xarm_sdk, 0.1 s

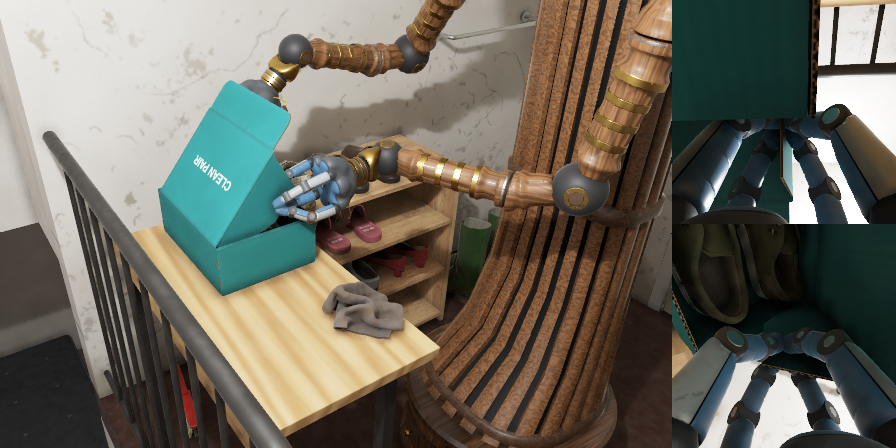R 639 -447 189, 71 2 -70, 50 -72 49, 3, tips 0 -12 177, 10 0 177, -2 11 178, -11 1 178. L 635 -169 163, 99 3 -13, -12 73 -67, 1, tips 0 10 177, 11 -1 178, 0 -10 178, -12 1 178. Base. Camera 1120 840 777, -45 -73 -51, -85 52 1
right.set_servo_cartesian([639.1, -447.3, 189.3, 145.5, -31.2, 54.7])
right.set_gripper_position(12)
right.move_thumb(0.0, -11.6, 177.0)
right.move_index(10.2, -0.4, 176.7)
right.move_middle(-1.6, 10.8, 177.5)
right.move_ring(-11.0, 0.7, 177.6)
left.set_servo_cartesian([635.1, -169.3, 163.2, -101.2, 46.9, -96.2])
left.set_gripper_position(3)
left.move_thumb(0.0, 10.4, 176.9)
left.move_index(11.3, -1.0, 177.9)
left.move_middle(-0.1, -9.9, 178.3)
left.move_ring(-11.7, 0.9, 178.3)
base.move(0.0, 0.0, 0.0)

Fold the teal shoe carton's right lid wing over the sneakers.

right.set_servo_cartesian([639.0, -446.5, 186.8, 146.4, -30.5, 54.5])
right.set_gripper_position(10)
right.move_thumb(0.0, -12.4, 176.7)
right.move_index(11.1, 0.0, 176.6)
right.move_middle(-1.7, 11.9, 177.6)
right.move_ring(-11.9, 0.7, 177.5)
left.set_servo_cartesian([636.3, -170.5, 161.9, -101.6, 47.2, -96.9])
left.set_gripper_position(0)
left.move_thumb(2.0, -13.5, 159.1)
left.move_index(-21.8, 5.5, 153.4)
left.move_middle(-5.3, 30.3, 144.2)
left.move_ring(22.3, -14.1, 151.3)
